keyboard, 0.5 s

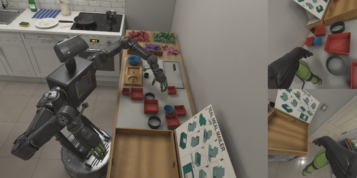R -148 832 466, 0 100 0, 90 0 -43, 96, tips 15 -12 123, 21 106 124, 4 106 125, -13 107 122, -28 104 102. L 237 1027 1107, 1 100 0, -69 0 72, 90, tips 15 7 124, 21 -96 127, 4 -100 126, -13 -101 121, -28 -101 104. Base. Camera 1140, 3 69 72, 100 -5 0

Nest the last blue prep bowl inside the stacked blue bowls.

L> d48 f15 s109 i1 e21
